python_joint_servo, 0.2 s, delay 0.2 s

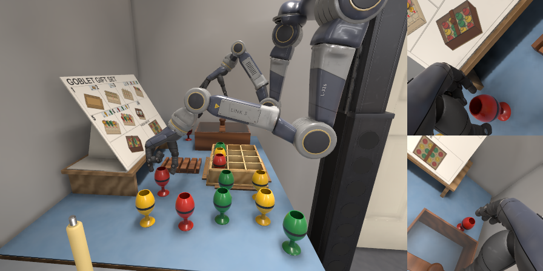R joints 28 12 -5 132 15 -108 -13, 383 -277 253, 0 0 -100, 100 0 0, 96, tips 15 -12 123, 21 106 124, 4 106 125, -13 107 122, -28 104 102. L joints 3 11 -8 93 -4 -65 -5, 519 188 86, 2 14 -99, -99 13 0, 35, tips 15 -12 125, 15 -80 125, 7 -44 74, -10 -41 66, -22 -39 59. Torso joints 684. Base. Camera 340 719 364, 9 -95 -30, -100 -9 -1
right.servo_j([0.494, 0.217, -0.095, 2.298, 0.265, -1.894, -0.231])
right.gripper.move(0.096)
right.move_thumb(0.015, -0.012, 0.123)
right.move_index(0.021, 0.106, 0.124)
right.move_middle(0.004, 0.106, 0.125)
right.move_ring(-0.013, 0.107, 0.122)
right.move_little(-0.028, 0.104, 0.102)
left.servo_j([0.053, 0.185, -0.138, 1.617, -0.071, -1.141, -0.083])
left.gripper.move(0.035)
left.move_thumb(0.015, -0.012, 0.125)
left.move_index(0.015, -0.080, 0.125)
left.move_middle(0.007, -0.044, 0.074)
left.move_ring(-0.010, -0.041, 0.066)
left.move_little(-0.022, -0.039, 0.059)
torso.move(0.684)
base.move(0.000, 0.000, 0.000)

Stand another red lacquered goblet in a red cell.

left.servo_j([0.052, 0.169, -0.139, 1.569, -0.077, -1.075, -0.077])
left.gripper.move(0.026)
left.move_thumb(0.015, -0.017, 0.125)
left.move_index(0.015, -0.072, 0.125)
left.move_middle(0.007, -0.044, 0.075)
left.move_ring(-0.010, -0.041, 0.065)
left.move_little(-0.021, -0.039, 0.059)
